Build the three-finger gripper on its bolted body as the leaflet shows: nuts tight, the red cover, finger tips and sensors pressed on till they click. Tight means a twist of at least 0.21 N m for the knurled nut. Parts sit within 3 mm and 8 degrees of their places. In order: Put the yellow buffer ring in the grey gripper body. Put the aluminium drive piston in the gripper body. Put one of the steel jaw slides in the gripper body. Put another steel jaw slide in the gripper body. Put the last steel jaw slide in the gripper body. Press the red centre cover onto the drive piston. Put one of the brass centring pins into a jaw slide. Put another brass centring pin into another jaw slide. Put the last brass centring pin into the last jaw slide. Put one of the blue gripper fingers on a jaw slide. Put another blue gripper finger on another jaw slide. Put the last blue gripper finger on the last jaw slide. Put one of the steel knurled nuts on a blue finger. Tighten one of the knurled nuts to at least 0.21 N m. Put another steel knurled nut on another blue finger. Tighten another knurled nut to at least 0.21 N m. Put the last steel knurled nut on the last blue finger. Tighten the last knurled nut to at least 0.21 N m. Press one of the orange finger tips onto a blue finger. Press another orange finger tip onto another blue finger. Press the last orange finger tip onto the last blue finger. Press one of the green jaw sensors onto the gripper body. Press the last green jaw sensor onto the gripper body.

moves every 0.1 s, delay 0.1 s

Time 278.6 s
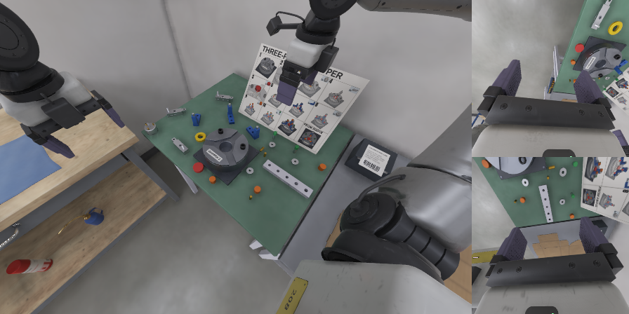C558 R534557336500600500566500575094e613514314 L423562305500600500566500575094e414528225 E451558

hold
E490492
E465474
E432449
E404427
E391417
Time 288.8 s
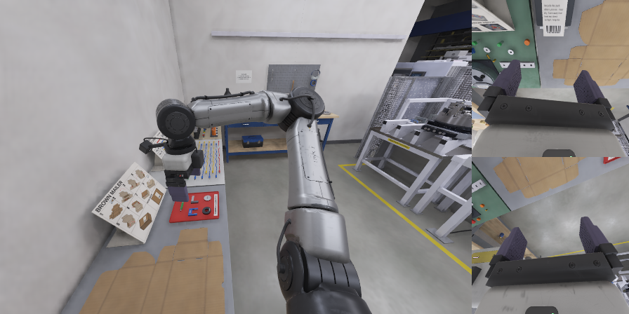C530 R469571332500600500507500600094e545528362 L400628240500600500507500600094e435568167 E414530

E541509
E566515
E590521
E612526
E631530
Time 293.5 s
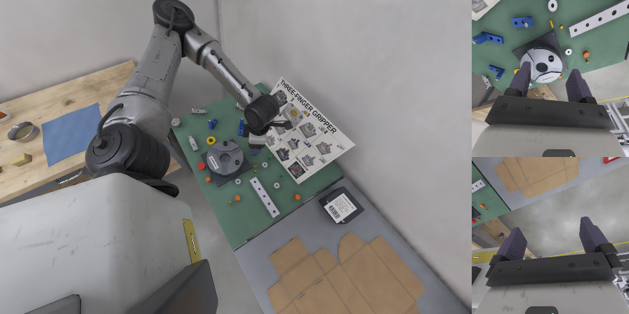C566 R575559152500600500535500406094e519516093 L516634323500600500493500400063e454564372 E570566

L459519529500506501500
L460521529500506500500
L460522528501505500500
L461524527501505500500
L463526526500506500500
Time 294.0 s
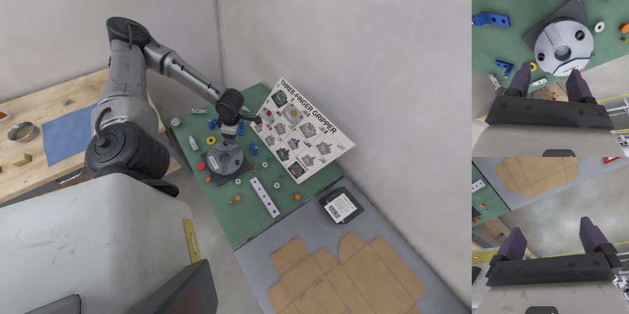C566 R575559152500600500535500406094e519516093 L493645339500600500482500402063e421572366 E570566

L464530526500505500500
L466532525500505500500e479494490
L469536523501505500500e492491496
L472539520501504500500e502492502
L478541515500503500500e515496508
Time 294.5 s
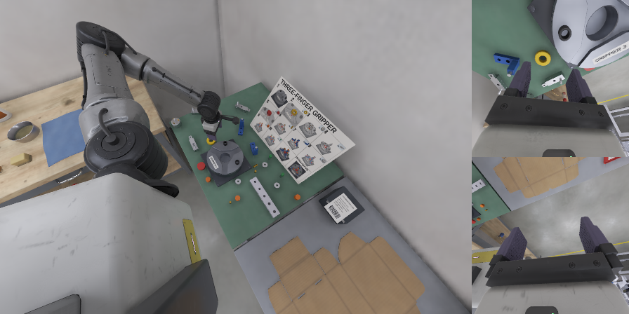C566 R575559152500600500535500406094e519516093 L472664353500600500471500404063e407569360 E570566

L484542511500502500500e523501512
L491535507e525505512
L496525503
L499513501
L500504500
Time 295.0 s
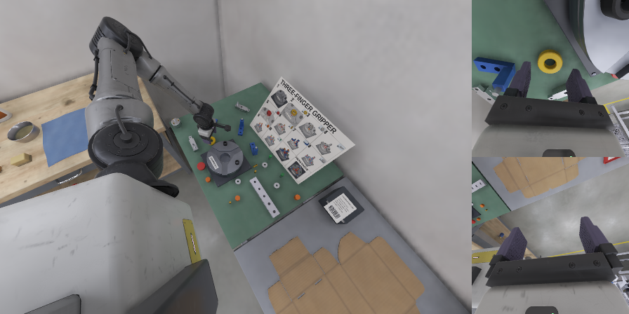C566 R575559152500600500535500406094e519516093 L466682357500600500469500405063e417571364 E570566

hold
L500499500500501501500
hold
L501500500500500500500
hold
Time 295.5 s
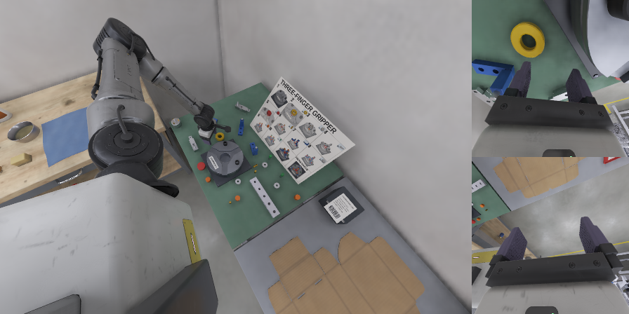C566 R575559152500600500535500406094e519516093 L466683358500600500468500405063e418572365 E570566

hold
hold
L506496503500502500500
L514494508500505500500
L524497514500508500500
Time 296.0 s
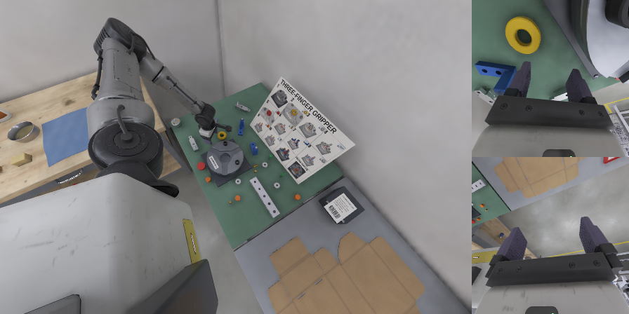C566 R575559152500600500535500406094e519516093 L469682359500600500465500406063e418572365 E570566

L530502516500510500500
L527504514500509499500
L518504511500506500500
L509502506500503500500
hold
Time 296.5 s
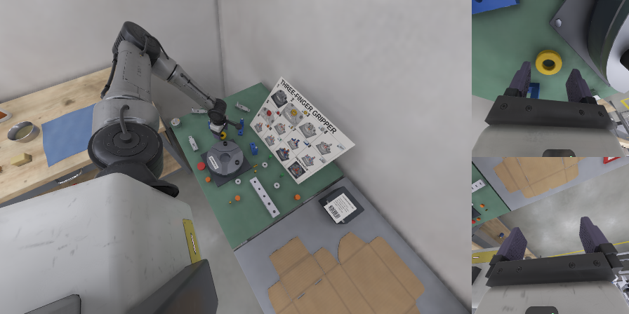C566 R575559152500600500535500406094e519516093 L480683366500600500453500412063e426575368 E570566

hold
hold
hold
L499510500
L498518501501501500500
L499516500
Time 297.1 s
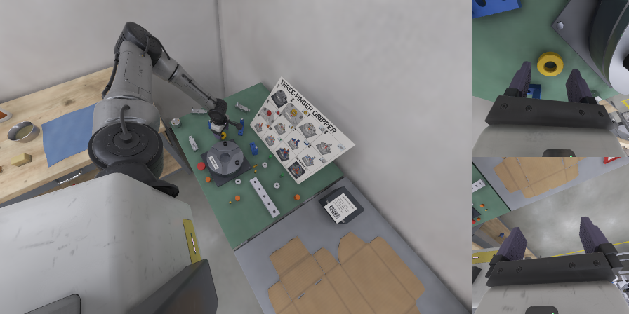C566 R575559152500600500535500406094e519516093 L480685366500600500453500412063e428576368 E570566

L500509500500500500500
L500504501
hold
hold
L500500500500500500473
hold
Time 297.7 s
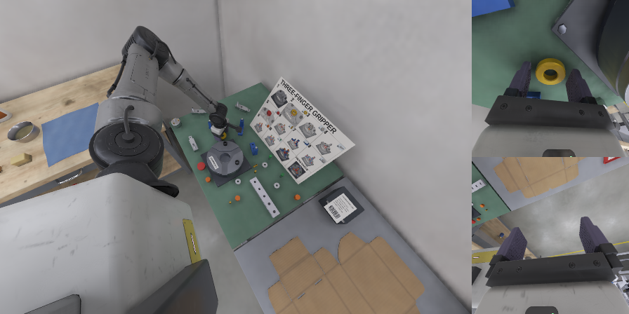C566 R575559152500600500535500406094e519516093 L480690366500600500452500412063e431578369 E570566

hold
hold
hold
hold
hold
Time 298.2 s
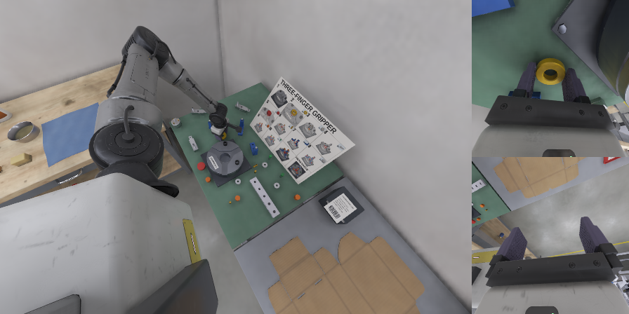C566 R575559152500600500535500406094e519516093 L480690366500600500452500412048e431578369 E570566

hold
L500489499
L500477498
L500467497
L501461492
L503459484
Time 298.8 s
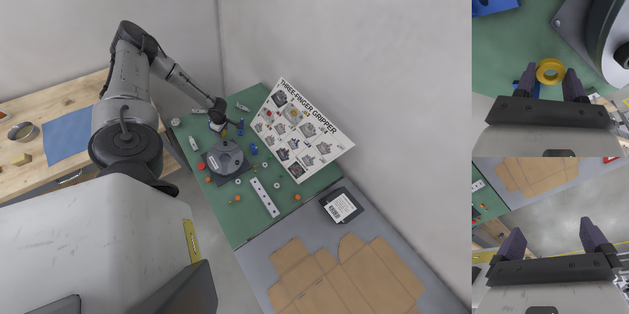C566 R575559152500600500535500406094e519516093 L480676364500600500452501412048e422572367 E570566

L504461476
L506468466
L507478459
L508490454
L508501452
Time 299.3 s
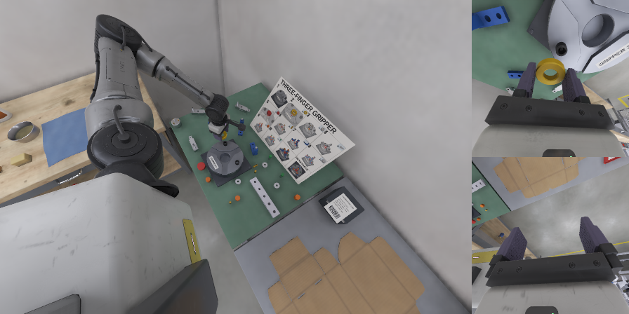C566 R575559152500600500535500406094e519516093 L483662348500600501452501412048e417569365 E570566

L507511455
L506518462
L504520473
L502517483e523511504
L501510493
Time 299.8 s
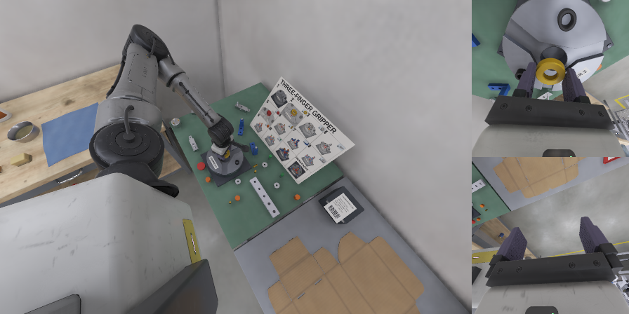C566 R575559152500600500535500406094e519516093 L486670327500600500452500412048e434578369 E570566

hold
L499500500
hold
L500501500
L500507500
